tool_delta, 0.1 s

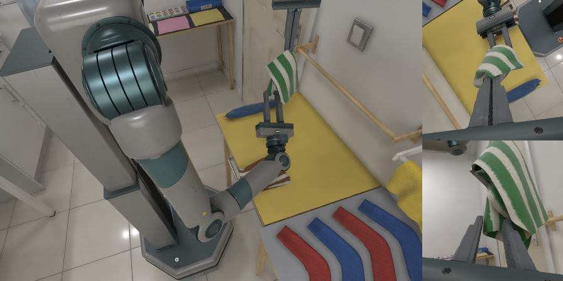R 173 595 694, 2 -42 90, 96 26 10, 34. L 215 419 718, -2 99 -14, -99 0 11, 2. Base. Camera 1641, -7 77 63, 100 9 0

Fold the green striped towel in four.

R500500501500500499496 L500500500500500500502 B500500500
